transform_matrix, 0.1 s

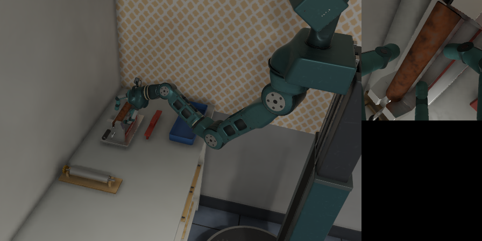R 686 -152 94, 54 4 -84, -84 -5 -54, 64, tips 0 -40 152, 35 20 152, -35 20 152. Base. Camera 129 930 1025, 21 -75 -62, -95 -31 5
matrix: 0.064 -0.837 0.543 0.686 -0.998 -0.053 0.036 -0.152 -0.001 -0.544 -0.839 0.094; gripper: 0.064; thumb: 0.000 -0.040 0.152; index: 0.035 0.020 0.152; middle: -0.035 0.020 0.152
base: 0.000 0.000 0.000

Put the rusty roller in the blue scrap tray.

matrix: 0.064 -0.836 0.545 0.689 -0.998 -0.053 0.035 -0.152 0.000 -0.546 -0.838 0.089
